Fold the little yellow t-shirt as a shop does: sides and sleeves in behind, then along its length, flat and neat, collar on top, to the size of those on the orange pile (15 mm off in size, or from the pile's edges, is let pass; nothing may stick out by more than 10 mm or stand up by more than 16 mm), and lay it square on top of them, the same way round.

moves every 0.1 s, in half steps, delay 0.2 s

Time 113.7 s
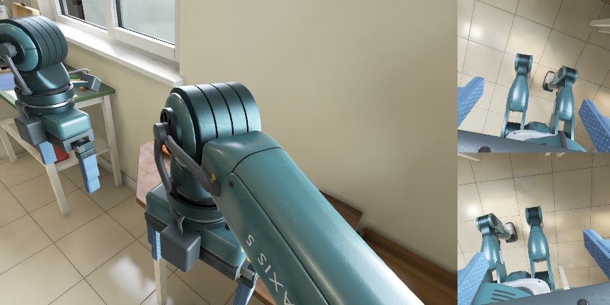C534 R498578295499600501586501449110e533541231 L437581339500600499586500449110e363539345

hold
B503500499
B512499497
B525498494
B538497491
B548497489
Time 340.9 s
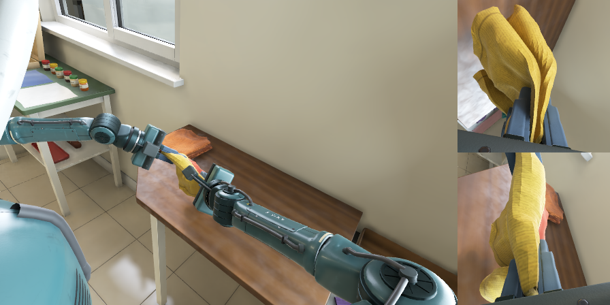C534 R496615390473539588534418546008e554572285 L479613400587547518535418546009e358593379

R520506528524502484500 L518510527522500483500
R518508527524502484500 L517514528522498483500
R520510525524500484500 L517514525522498483500
R518510524524500484500e488560495 L516516524524500484500
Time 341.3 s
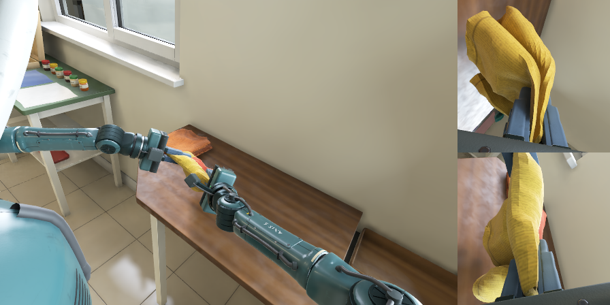C534 R500617395477527593525409533008e553584284 L483615405591533524524409533009e360599377

R517510522522500486500e483562496 L514516522522500486500
R514510522521500487500e481564493 L513516521519500486500
R514512519519500486500 L512516519518498487500
R510510515516500488500 L509514516516498488500
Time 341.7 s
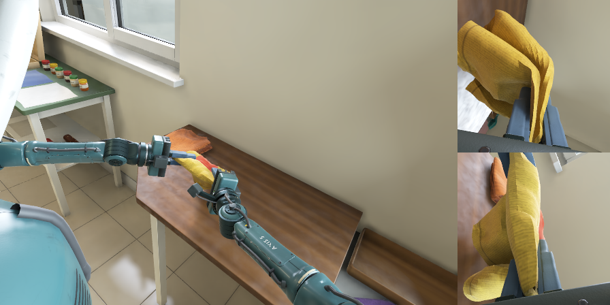C534 R504619400479515597514403518008e550597283 L486619410594518528514403518009e363607375

R509508510513502491500 L508512512513500491500
R505504506509502495500 L504508507509500495500
R503502503 L503504503
hold
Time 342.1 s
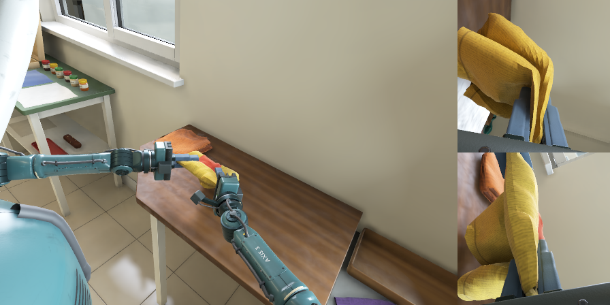C534 R506622403480507598506401508008e546607281 L489621413595508529506400508009e366613372

hold
hold
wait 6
R507512507501500499500 L505512509
R511526512 L509524513
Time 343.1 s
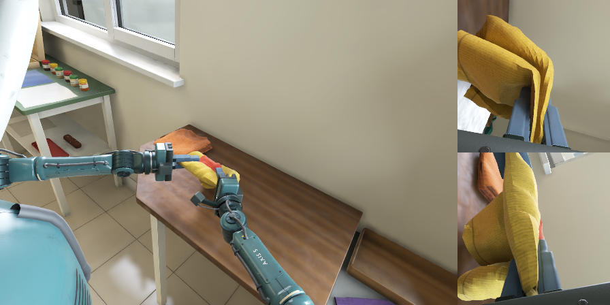C534 R506622403480506598506400507008e546607281 L489622413595507530506400507009e366613372

R505536506 L505534506
R494534490 L492534491497500500500
R476534467493500507500 L475534469490500506500
R462536448482498513500 L462532448482500513500
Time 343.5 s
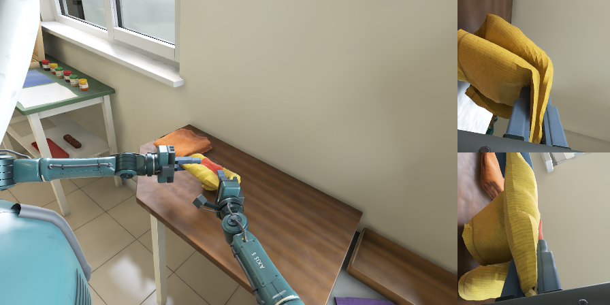C534 R507627405480506598505400507008e541614280 L490627414595508530506400507009e367615372

R454536436473498518500 L454532436476500518500
R453540432468500521500 L453536435470500521500e450472489
R454544434468500521500 L455538438469500522500e455462497
R454544436468498521500 L457538439469500522500e460462498
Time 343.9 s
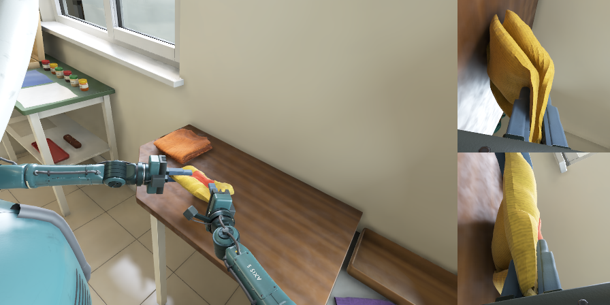C534 R499634394479517596516403520008e548607277 L482634403594521528516403521009e357613367

R458540441475498517500 L459536442475502517500e467474490
R463532450484500512500 L465532451484502512500e470486484
R478520469 L479520470e481494488
L491506490
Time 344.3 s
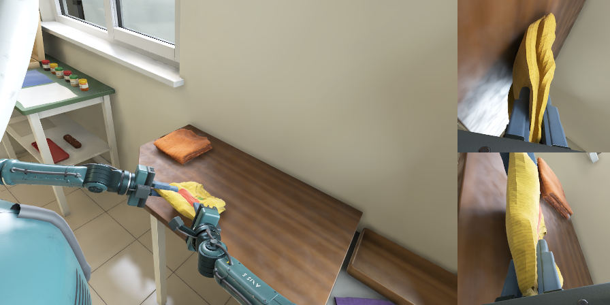C534 R490643381475532591528412538008e550605275 L472641391590539522529412539009e350608365

hold
hold
hold
hold
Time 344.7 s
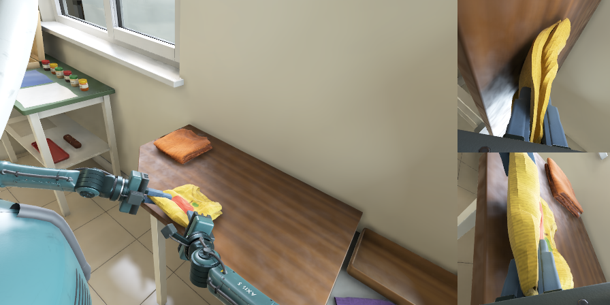C534 R488644379475533591529413540008e550606275 L471643389589540521530413540009e349607365

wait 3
R501494501 L503496503501500499500
R501486504501500499500 L504490504503498497500
R504482507504500496500 L504484507506498495500
R504480507507500496500 L504482507509500495500
R508476509509500495500 L505478509509500495500
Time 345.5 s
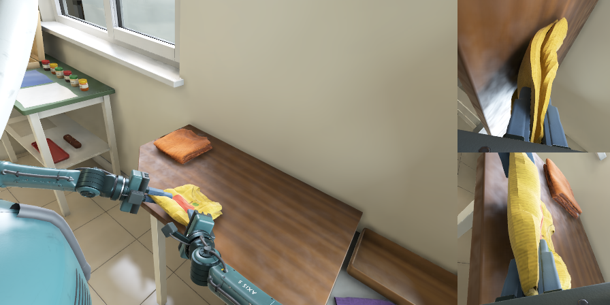C534 R489643379475533591529412539008e550605275 L471641389590539522528412539009e349608364

R509474510510500494500e504490502 L508474512510500494500
R512470513513500491500 L509472513512500492500
R513468518515500490500 L512470516513500491500
R517464519515500490500 L516466521515500490500
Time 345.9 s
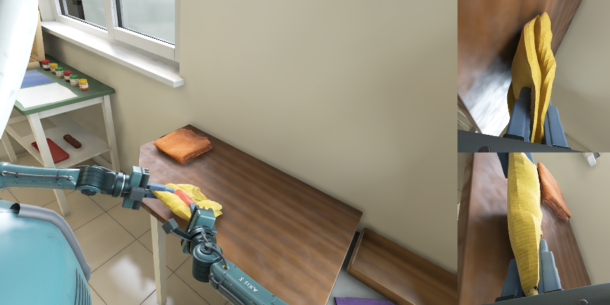C534 R490638381477527593525409533008e551603276 L473636391591533524524409532009e350609364

R520462522516500488500 L520462522516500488500
R523460523516500488500 L523460523516500488500
R524458521515500490500 L524460521516498488500
R531456520515498490500 L529458520513498488500
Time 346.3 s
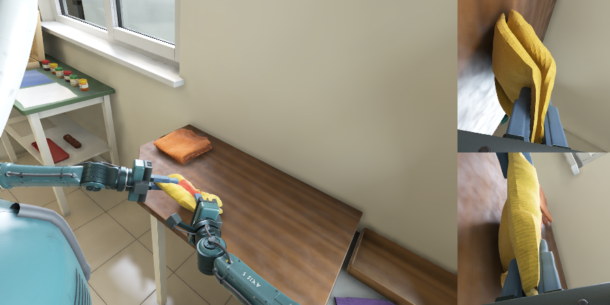C534 R494630386479519596517404523008e551603276 L476629395593523527517404523009e353612364

R536458519515496490500 L532460515513496488500
R539462514513496491500 L536462511512496492500
R541466509510498494500 L538466506509496495500
R541468504507498496500 L541470501507496496500
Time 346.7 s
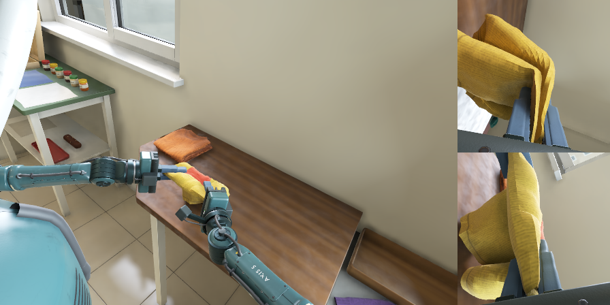C534 R500621390478511597509401513008e552601274 L483621399594512531509401513009e359618364

R543474500506498497500 L543476497504496496500
R544478495503498497500 L543478494503498497500
R540482494503498497500 L540482491503498497500e542514508
R537484494501498499500 L536486489e538514506
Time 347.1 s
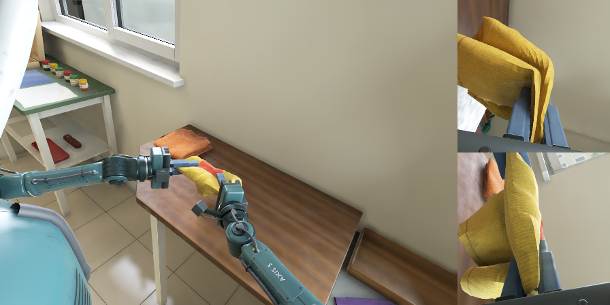C534 R509615390477507597506401509008e555600270 L491615399594508533506401509009e369624364

R533490492501498499500 L532488490e537516502
R520492495 L519492494
L507496499
R500500500 L500500500
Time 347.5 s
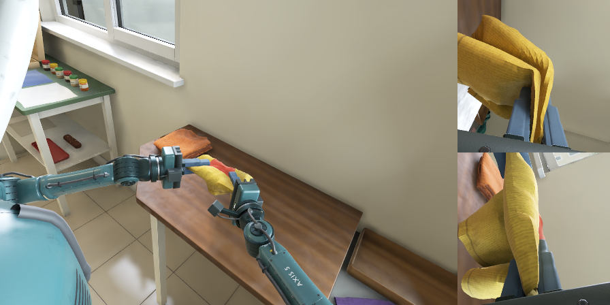C534 R517612389475506597505400508008e556599266 L498612397594507534505400508009e376626365

hold
hold
hold
hold
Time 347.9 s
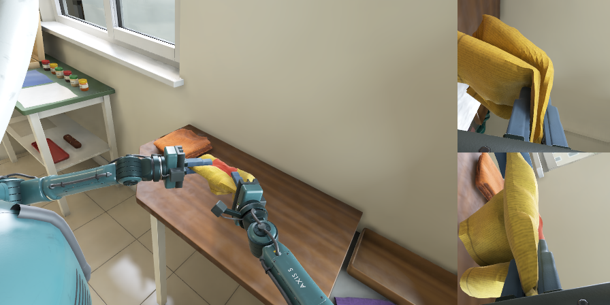C534 R517612389475506597505400508008e556600266 L499612397594507534505400508009e376626365

B500501500
B501503500
B503507500
B505512500
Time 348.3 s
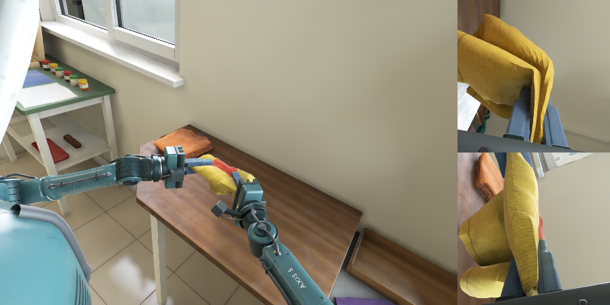C534 R517612389475506597505400508008e556600266 L499612397594507534505400508009e376626366

B506516500
B507519500
B509523500
B511526499
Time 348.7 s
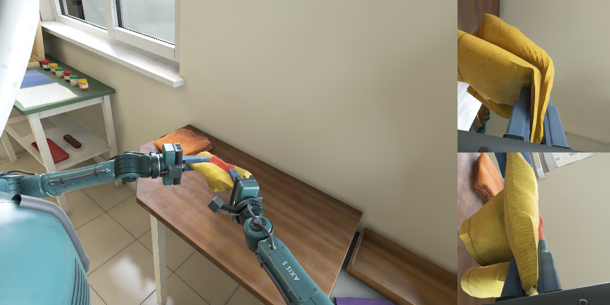C534 R514612394475506597505400508008e553600272 L496612402594507534505400508009e372626371

B512529499
B512532500
B513535500
B514536500
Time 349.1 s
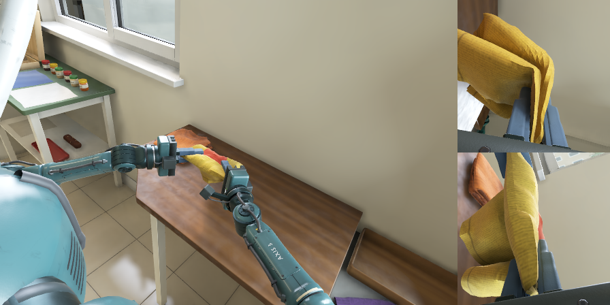C534 R508612404475506597505400508008e546600282 L490612412594507534505400508009e366626382

B515537499
B515538499
B515540499
B515540500
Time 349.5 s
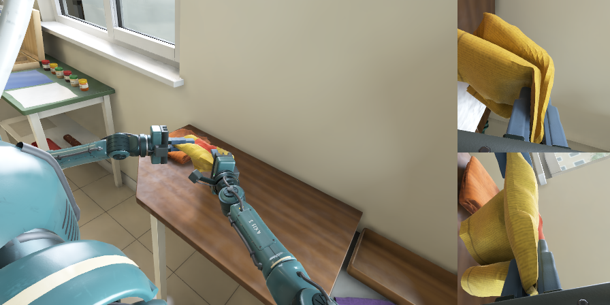C534 R500612418475506597505400508008e537600296 L481612426594507534505400508009e357626397

B516541500
B516540500
B515539499
B514537499
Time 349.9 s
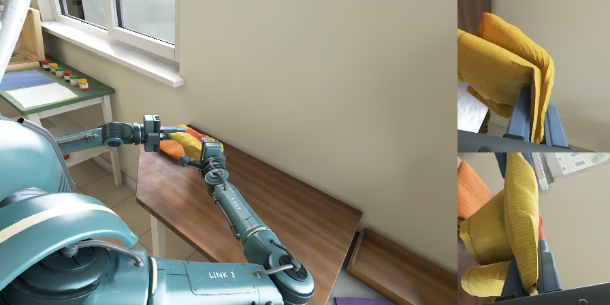C534 R490612433476506597505400508008e528600312 L472612442594507534505400508009e348626412

B513535500
B513533500
B512531500
B511529499
